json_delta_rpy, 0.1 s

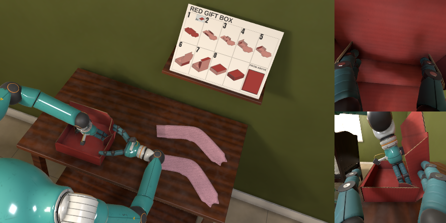R 515 -135 114, 0 100 0, 100 0 8, 126, tips 0 -75 146, 12 74 146, -12 71 147. L 571 -15 19, 39 2 -92, -11 99 -3, 126, tips 0 76 145, 12 -75 146, -12 -74 147. Base. Camera -387 -546 1455, 66 12 -74, 32 -94 13

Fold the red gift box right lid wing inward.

{"right": {"position": {"x": 0.4, "y": 1.4, "z": -0.3}}, "left": {"grip": 0.94, "thumb": {"thumb_x": 0.0, "thumb_y": -1.2, "thumb_z": 0.7}}}
